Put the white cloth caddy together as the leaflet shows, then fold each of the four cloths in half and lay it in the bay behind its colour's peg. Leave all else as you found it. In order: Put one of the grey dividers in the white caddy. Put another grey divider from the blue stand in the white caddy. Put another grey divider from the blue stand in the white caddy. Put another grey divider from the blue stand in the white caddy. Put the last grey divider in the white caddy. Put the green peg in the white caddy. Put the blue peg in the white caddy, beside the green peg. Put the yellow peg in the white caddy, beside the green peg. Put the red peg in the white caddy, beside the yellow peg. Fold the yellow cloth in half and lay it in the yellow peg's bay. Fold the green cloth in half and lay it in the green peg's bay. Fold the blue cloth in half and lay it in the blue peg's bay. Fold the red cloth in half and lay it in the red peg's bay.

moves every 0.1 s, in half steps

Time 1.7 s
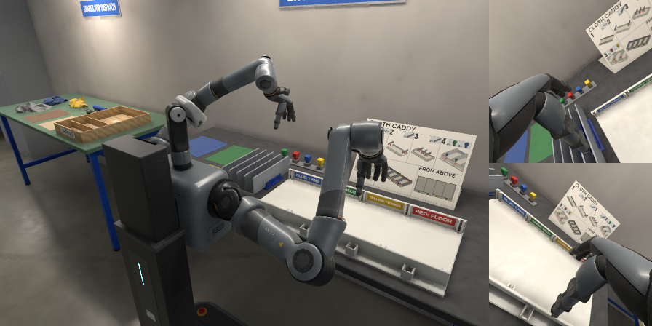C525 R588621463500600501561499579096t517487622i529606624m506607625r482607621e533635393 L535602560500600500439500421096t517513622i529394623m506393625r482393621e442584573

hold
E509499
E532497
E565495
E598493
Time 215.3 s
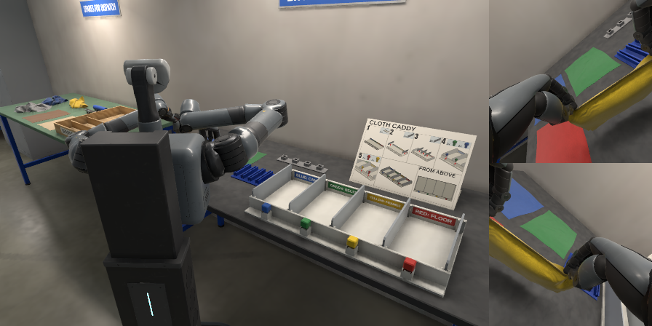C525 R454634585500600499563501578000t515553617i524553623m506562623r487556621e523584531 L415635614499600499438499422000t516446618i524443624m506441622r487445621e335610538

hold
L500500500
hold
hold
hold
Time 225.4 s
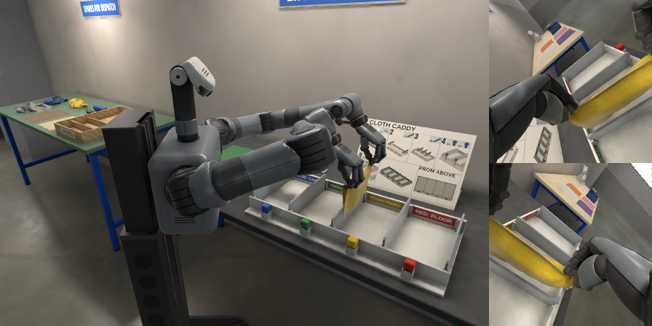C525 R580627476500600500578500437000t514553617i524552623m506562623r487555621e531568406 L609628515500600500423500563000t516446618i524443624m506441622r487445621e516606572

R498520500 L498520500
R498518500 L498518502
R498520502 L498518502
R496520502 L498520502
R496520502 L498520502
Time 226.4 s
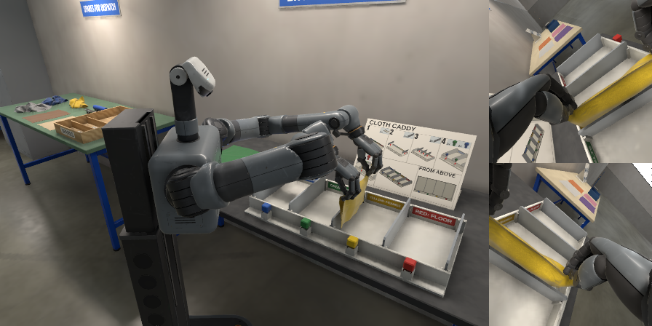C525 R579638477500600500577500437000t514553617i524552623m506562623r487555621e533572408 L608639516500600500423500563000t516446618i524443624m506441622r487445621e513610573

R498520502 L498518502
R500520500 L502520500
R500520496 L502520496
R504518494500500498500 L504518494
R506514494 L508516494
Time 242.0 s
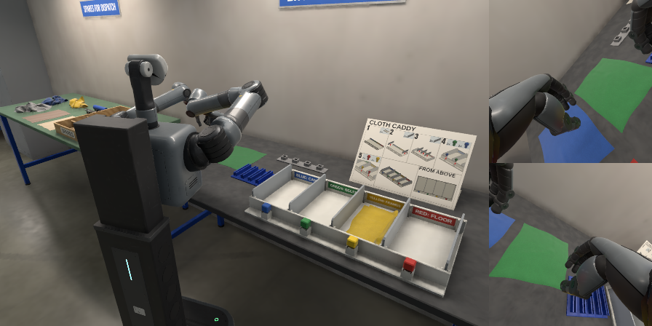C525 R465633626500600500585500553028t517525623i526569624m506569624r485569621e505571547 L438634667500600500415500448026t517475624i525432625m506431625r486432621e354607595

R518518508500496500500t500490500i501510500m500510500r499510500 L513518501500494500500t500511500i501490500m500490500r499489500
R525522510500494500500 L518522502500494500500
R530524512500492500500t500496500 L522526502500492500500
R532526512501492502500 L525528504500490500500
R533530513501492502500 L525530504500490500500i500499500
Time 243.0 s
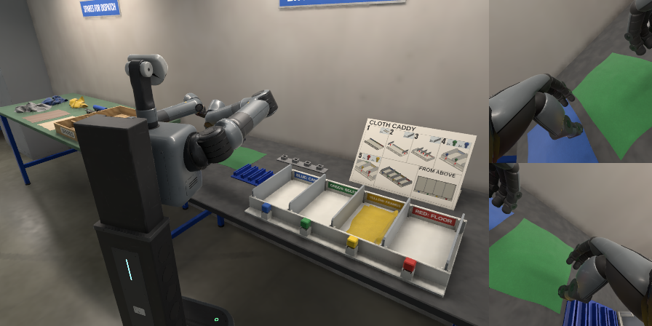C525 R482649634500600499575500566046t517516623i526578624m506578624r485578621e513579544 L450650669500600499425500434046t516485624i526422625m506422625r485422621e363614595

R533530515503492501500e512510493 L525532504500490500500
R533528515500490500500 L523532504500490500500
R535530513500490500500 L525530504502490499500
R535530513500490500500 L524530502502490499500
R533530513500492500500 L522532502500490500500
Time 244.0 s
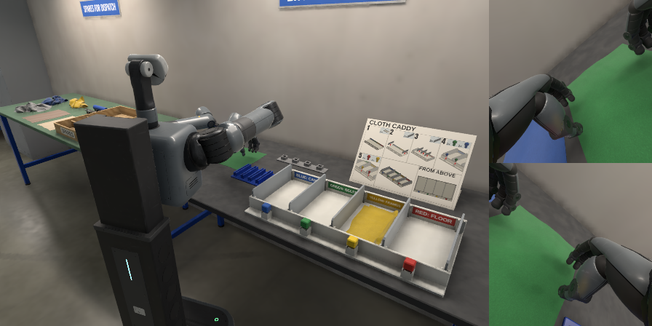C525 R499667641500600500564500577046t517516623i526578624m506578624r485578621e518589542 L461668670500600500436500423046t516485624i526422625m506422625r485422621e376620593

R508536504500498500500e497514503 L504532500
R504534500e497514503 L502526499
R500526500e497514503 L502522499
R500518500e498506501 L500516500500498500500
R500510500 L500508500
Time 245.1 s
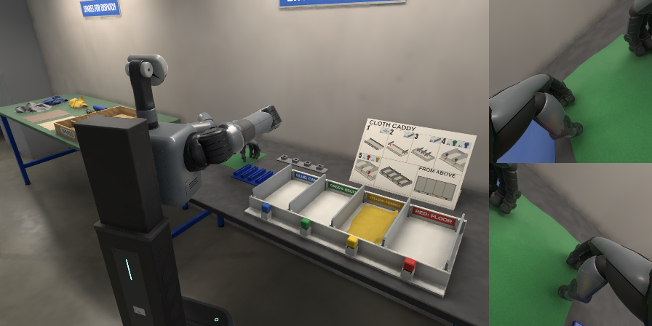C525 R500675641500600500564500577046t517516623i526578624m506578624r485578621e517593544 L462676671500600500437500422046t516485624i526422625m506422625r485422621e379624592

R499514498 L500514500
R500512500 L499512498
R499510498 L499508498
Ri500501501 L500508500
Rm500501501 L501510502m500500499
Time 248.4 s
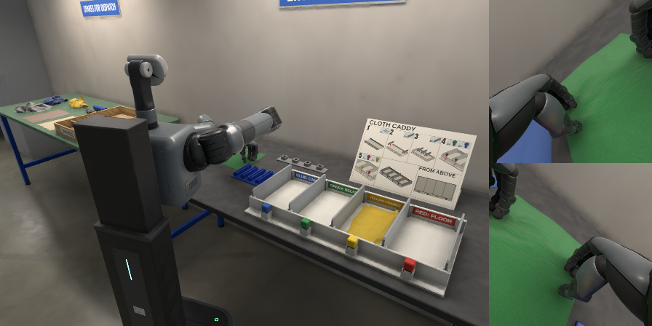C525 R500676641501600502564498577024t517517624i525561625m506556625r487553622e518594544 L462678671501600501437501423029t516481624i525439625m506432624r487447621e379625592

R502508499m500494500r501494499 Lt500495499i500503499r500501500
Rt500506499i500498499m500498499r500500499 Lt501482496i499509496m500504499r500495500
R499510498t501519497i499491497m500495497r500501500 Lt503470492i499516493m500508498
Rt502531492i499485495m500492496 Lt504466487i498521491m500510497
Rt504538487i499482493m500490495 Lt503477490m500509497r500499500
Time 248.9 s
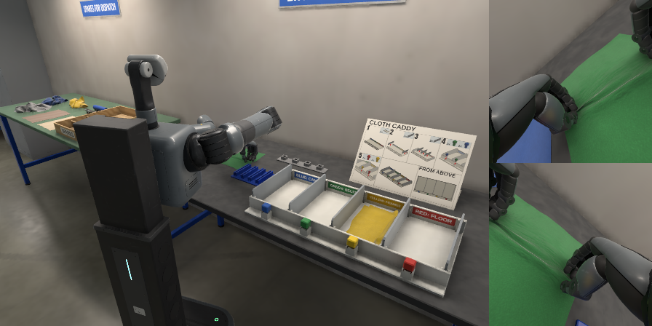C525 R499676641501600502563498577002t517532622i524552622m506550623r487550621e518594544 L462678670501600500437501423001t517461620i524448623m506439623r487444621e379625591

Rt503528488i499486494m500491496r500498500 L501508502t503479490i499516493m500507498r500502500
Ri499486494r500497500 Lt504479491i499517493r500503500
Rt504524490i499485494m500491497 Li499517493m500503500r500504500
Rt504525489i499484493m500490496 L498510501t505478490i498518492m500504499r500504500
Rt504526488i499484493 Li498519492m500505499r500504500
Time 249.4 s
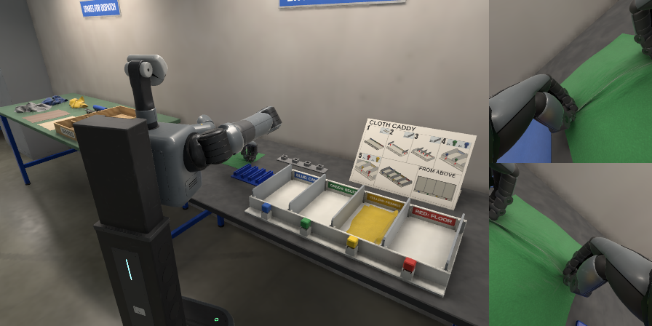C525 R499676641501600502563497577000t516537621i524549623m506546623r487548621e517595544 L462678671501600500437501423000t515459620i524449624m506445622r487448621e379625591

Rt504528488i499483493 Lt506477490i498520492m500505499
Lt506476489i498520491m500505499r500502500
Rt505529487i499482492 Lt506474488i498520490m500506498r500502500
Rt505530486i498481491 Li498521489m500507497
Lt506473487
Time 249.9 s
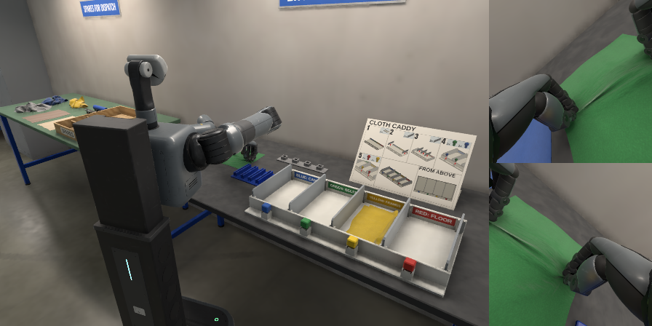C525 R499676641501600503564497577000t516537622i524548624m506545623r487547621e517594544 L462678670501600500437501423000t515459621i524451624m506447623r487452621e379625591

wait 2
Lm500507497
R502508499 L497508503
R504502499 L497502503
R504492500 L497494503
R503484501 L496486501
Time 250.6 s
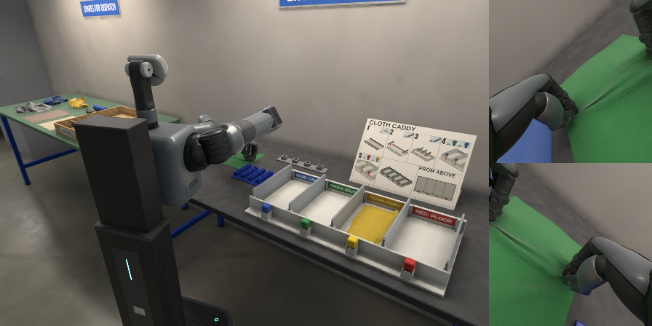C525 R500675641501600502564498577000t516538622i524548624m506546624r487547621e518594543 L462677671500600500437500423000t513457621i523453624m506446623r487452621e379624592

R502478499t505530486 L498478501t507474487
R499476498t505524488 L499474498m500508496
R499476498 L499476498
R500480500t505524488 L500480500t508479489i499515492
R501486502i498481490 L501486502
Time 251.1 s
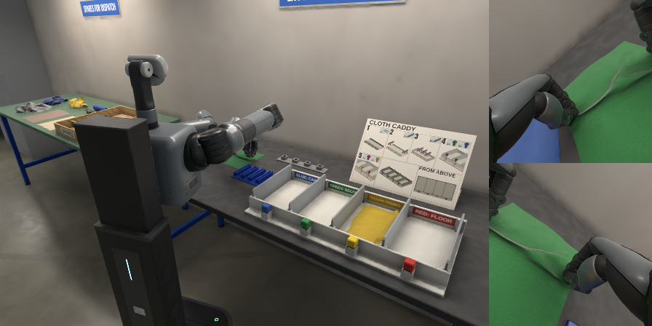C525 R500669641501600502564498577000t516543621i524548624m506544623r487547621e519591542 L461671671500600500437500422000t513453619i523457622m506446624r487452621e378622593

Ri499484491m500497496r500504500
Li499511493m500510496r500496500
hold
Rt504520489i499484491m500496497 Lt508480490m500509496
Rt503515492i499488494m500499499r500502501 Lt506485492i499507496m500506496r500497500
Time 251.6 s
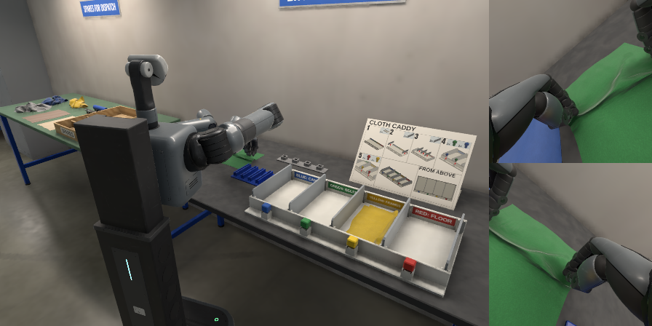C525 R500669641501600502564498577000t516545620i524550624m506547623r487551621e519591542 L461671671500600500437500422000t513452619i523456622m506445625r487449621e378622593

Rt501498499i501506501m500513503r499512502 Lt503503499i501489503m500493500r499488501
Rt500475502i502522502m500525504r498524501 Lt500526504i503470505m500478502r498478501
Rt498465503i503528502m500529503r498526499 Lt501534505i503466504m500474502r498476500
Rt500471502i502520500m500517500 Lt502531503i502477501m500482500r499486499
Rt500486501i501513499m500512499 Li501488499m500492499r499491499
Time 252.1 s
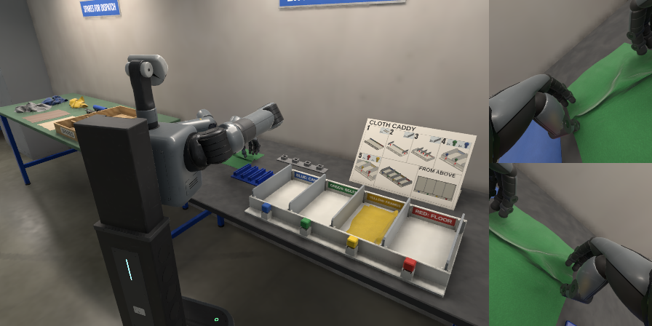C525 R500669641501600502564498577044t515516622i526576626m506575626r485579621e519591542 L461671671500600500437500422043t514482623i526424626m506420626r485423622e378622593

Lt502506500m500498499
Rt501499501 Li500497499
Ri500501500
Rt501501500
Rm500500499 Lt501499500m500501499
Ri500499499m500499499 L499498498
R499498498
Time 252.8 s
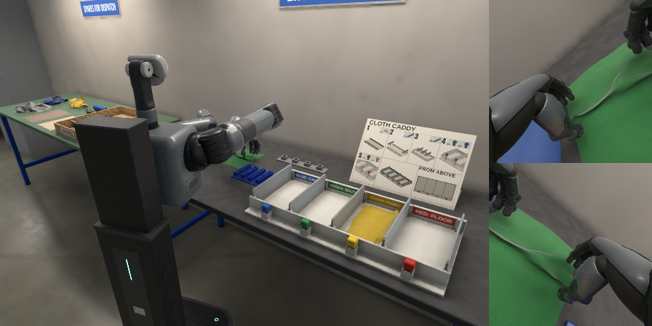C525 R500669641501600502564498577053t517512623i527582625m506581625r484581621e519591542 L461671671500600500437500422052t516488623i527419625m506419624r484419621e378622593

hold
R499500498 L497500499
hold
hold
L499498498
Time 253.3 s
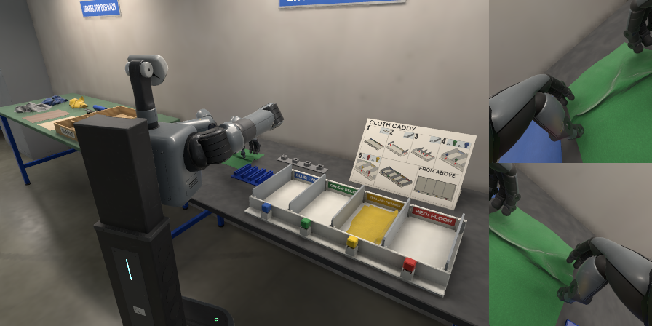C525 R500669641501600502564498577052t517512623i527581624m506581624r484581621e519591542 L461670670500600500437500422052t517487623i527419625m506420624r484419621e377622593

R497500499
R497500499498500501500 L499500498
L499500498
hold
R500500500 L499502498
R499504498 L499506498
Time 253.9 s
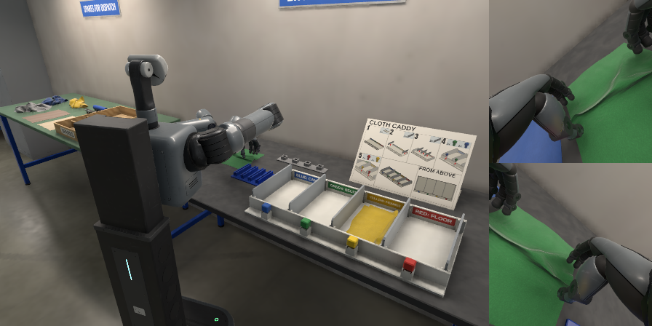C525 R499669641501600501564499577052t517512623i527581624m506581624r484581621e519591542 L461670670500600500437500422052t517487623i527419625m506420624r484419621e377622593

R499510498 L500508500
R500512500 L502512499
R500512500 L502514499
R500512500 L500514500
R500512500 L498512501
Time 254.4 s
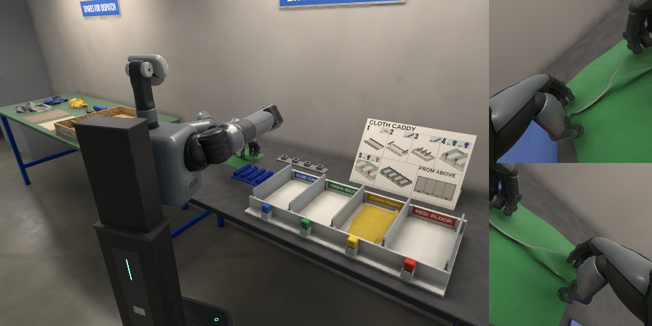C525 R499672641501600501564499577052t517512623i527581624m506581624r484581621e518592543 L461674670500600500437500422052t517487623i527419625m506420624r484419621e377624592

R500512500 L500510500
R499508498 L500506500
hold
R502500499
hold
R500500500
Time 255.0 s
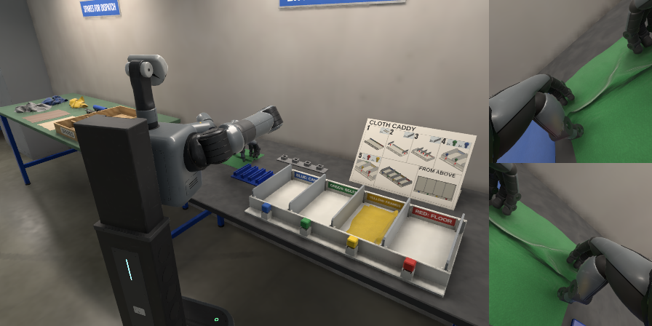C525 R499674641501600501564499577052t517512623i527581624m506581624r484581621e518594543 L461675670500600500437500422052t517487623i527419625m506420624r484419621e378624592

R500502500 L500502500
R500508500 L500508500
R500512500 L499512498
R498512501 L499514498
R497512499 L500512500
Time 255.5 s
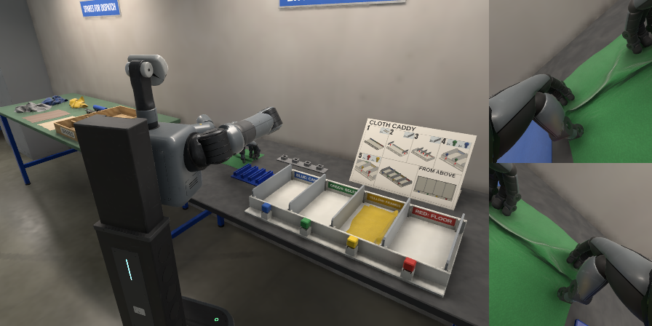C525 R499676641501600501564499577052t517512623i527581624m506581624r484581621e518595543 L461678670500600500437500422051t517487623i527419625m506420624r484419621e378625591

R499510498 L500510500
R500510500 L500510500
R500512500 L500510500m500499501
Rt500500501
L500512500t500500501
Rt501500501
Lm500498501
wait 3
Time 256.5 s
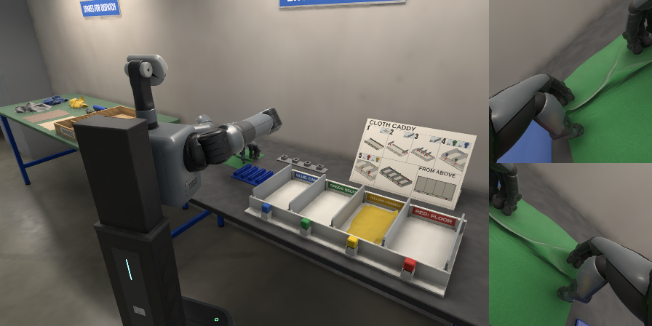C525 R499676641501600501564499577052t517513624i527581624m506581625r484581621e518596543 L461678670500600500437500422051t517487624i527419625m506419624r484419621e378625591

Lm500498500
Rm500499501 Lt501501500
Rt501499500
hold
R500512500t500504500i500495500m500495500r500495500 L501512502498502501500t500496500i500505500m500504501r500505500
Rm500494500 Lm500505500
Rt500505500i500495500r500495500 L500512500497500503500t500495500r500505500
Ri500496501m500499500r500495500 Li499505500m500505500r500505500
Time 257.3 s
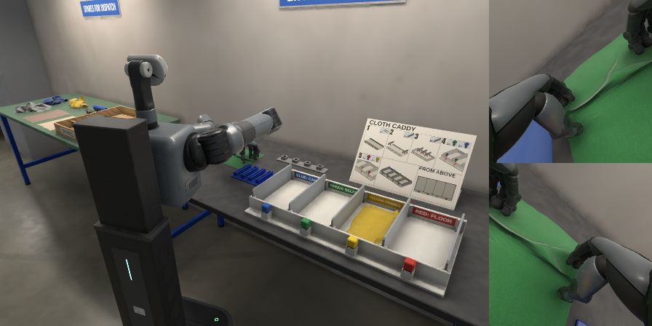C525 R499676641501600502564498577049t516513624i526576624m506580625r485576621e518596543 L461678670499600500436500423046t517484624i526422625m506421625r485424621e379625591

Rt500501499i500496500r500495500 Lt500495500r500505500
Rt500501500i500495500r500495500 Lt500495500i499506500m500505500r500506500
Ri499494500r500495500 Li500501500m500505500r500506500
R501510497r500495500 Lt500495500m500505500r501506500
Ri499494500r500495500 Lt500495500m500505500r501506500
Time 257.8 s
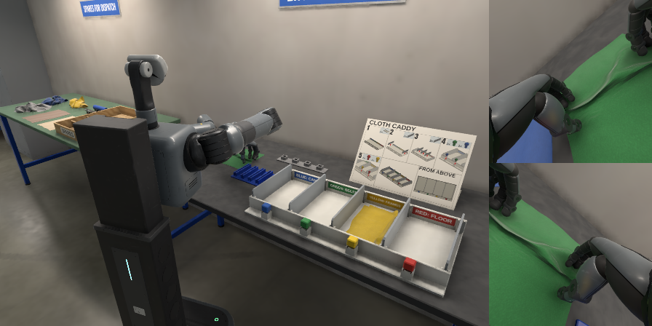C525 R499676641501600502564498577047t516513624i526571625m506580625r486567621e518595543 L461678670500600500436500423037t517478624i526422625m506425625r486434621e379625591

Ri499492500r500495500 Lt500495500m500501500r501506500
R499512498t500502500i500497499r500498500 Lt500494500r501506500
Rt501515498i499490497m500495499r500502500 Lt500495500r501506500
Rt502528494i499483494m500491498r500502500 Lt500494500r501506500
R502512499t504538489i498480493m500488497 Lt500493499r501506500
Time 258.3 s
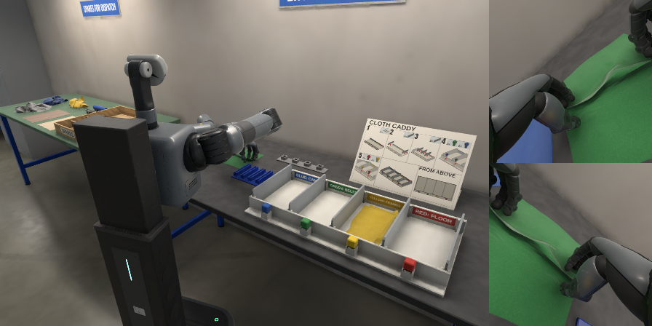C525 R499676640501600502564498577019t517530621i524557621m506574624r486566621e518596543 L461678670500600500436500423033t517472625i526422625m506424625r487443621e379625591

Rt504531490i499485495m500489498r500498500 Lt500493499m500501499r501506499
Rt502517494i499489497m500489498r500495500 Lt500492499m500501500r501506499
R499508498i499487497m500491499r501494500 L497512499r501506500
R497510499t503516494i499485495m500491499r501494500 Lt500496500
Rt503518492i499483493m500494499r501494500 Lt500496500
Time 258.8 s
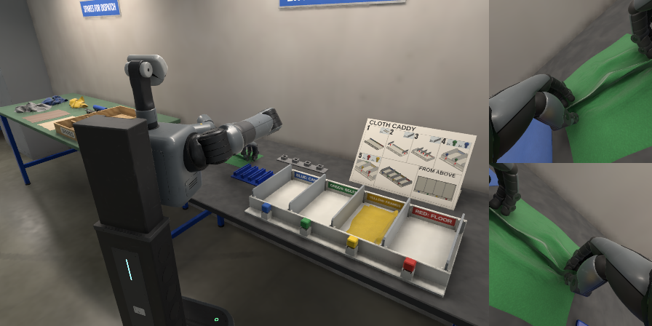C525 R499677641501600502564498577000t517541619i524554623m506561622r486559621e518596543 L461678670500600500436500423025t517464624i526422625m506424625r487452621e379625591

R499512498t503520491i498482493m500494499r501494500 Lt500496500
Ri498481493m500495499 Lt500495500
Rt504521490i498480492m500495499r500497500 Lt500495500
Rt504523490i498480492m500494499r500497500 Lt500494500
Rt504524489i498479491r500497500 Lt500493500
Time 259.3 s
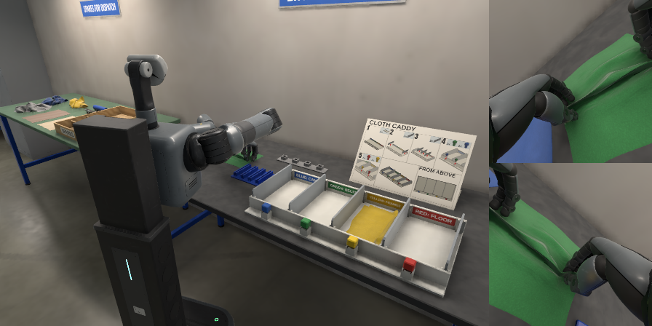C525 R499676641501600502564498577000t517539621i524552625m506557622r487553621e518596543 L461677670499600500436499423020t517460625i526422625m506424625r487452621e379625591

Rt504526488i498479490m500494498r500497500 Lt501492497i500505499m500503499r498483500
Rt504527488i498478490m500494498r500497500 Lt503479491i499513498m500508498r498479500
Ri498478490m500494498 Lt504469483i498520495m500512497
Rt505528487m500494498r500498500 Lt504473484i498522495m500511497
Rt505529486i498477489m500493497r500498500 Lt503483489i499517496m500507498
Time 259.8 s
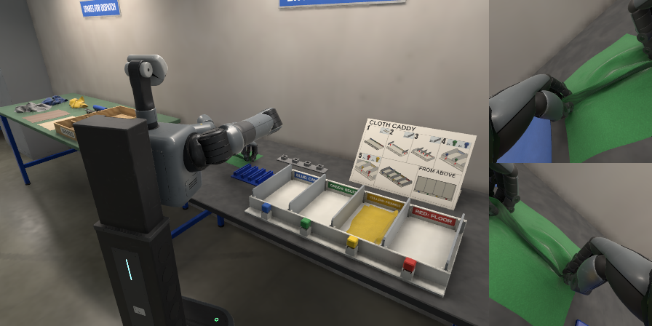C525 R499676641501600502564498577000t516538622i524550625m506556623r487549621e518596543 L461678670500600500436499423000t518441618i526428624m506431623r485431621e379625591

hold
Rt505530486
Rt506531485m500493497 Lr500501500
hold
R499510498 L498508501
R499504498 L498502501
R500498500 L497494499
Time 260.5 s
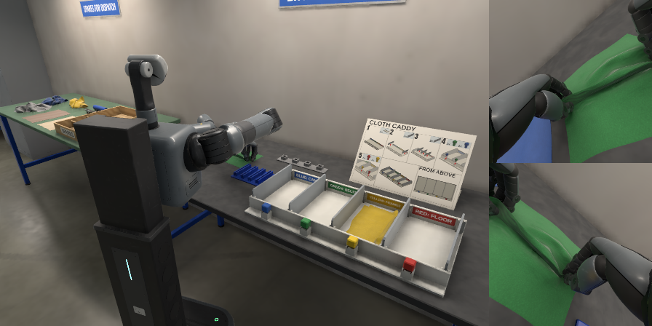C525 R499676641501600501564498577000t515538622i524550625m506555623r487548621e518596543 L461678670499600499436499423000t518441618i526428624m506431623r486432621e379625591

R500490500 L497486499
R500482500 L497480499
R502478499 L499478498
R503480501 L499480498
R501480502 L499480498
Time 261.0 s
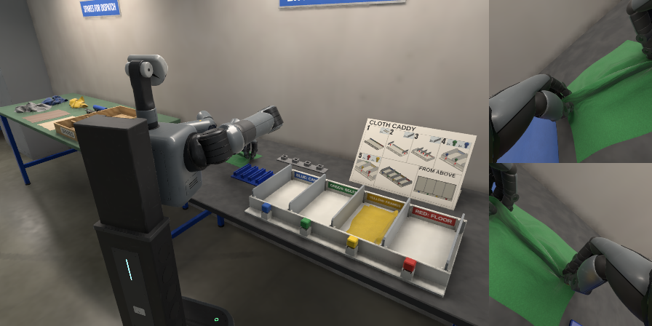C525 R499671641501600501564499577000t515539622i524550625m506554623r487548621e519594543 L461672669499600499436498423000t518441618i526428624m506431623r486432621e378623592

R501480502 L498480501
R500480500 L498480501
R502484499 L499484498
R502486499 L499486498
hold
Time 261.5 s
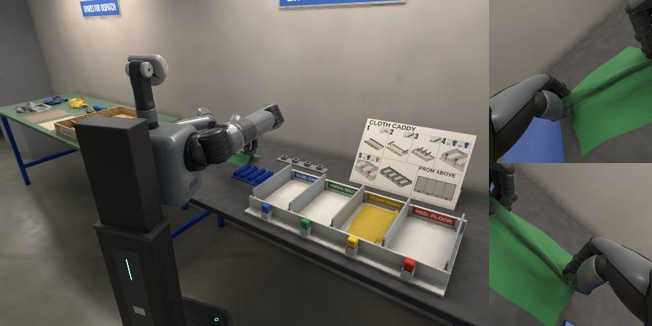C525 R500667641501600501564499577000t515539622i524550625m506554623r487548621e519591542 L461668669499600499436498423000t518441618i526428624m506431623r486432621e377622593

hold
R500500500 L500500500
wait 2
R500494500 L500496500
R500490500 L499490498
R500482500 L497482497
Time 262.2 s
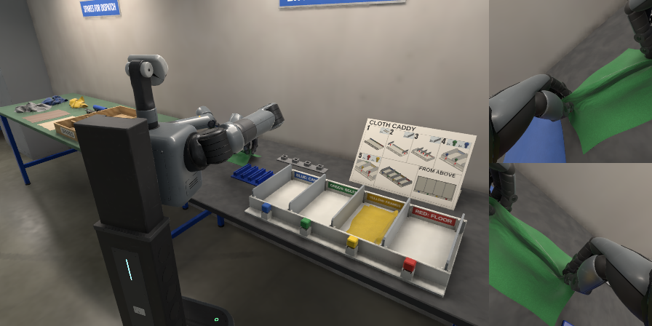C525 R500665641501600501564499577000t515539622i524550625m506554623r487548621e519591542 L461667669499600499436498423000t518441618i526428624m506431623r486432621e377621593

R500476500e499482498 L497476497
R500472500 L497472497
R499472498 L497470497
R499468498 L497470497
R500468500 L499470496499500498500
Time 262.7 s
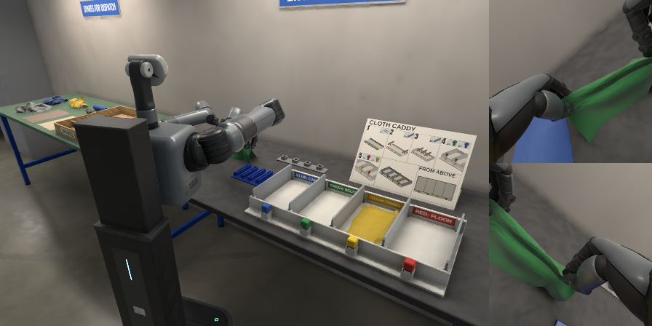C525 R500657641501600501564499577000t515539622i524550625m506554623r487548621e520586541 L460659668499600499436499423000t518441618i526428624m506431623r486432621e375619594

R500470500 L497470497
R498468501 L497470497
R499468498 L499468496
R499470498 L499468496502500499500
R500470500 L499468496
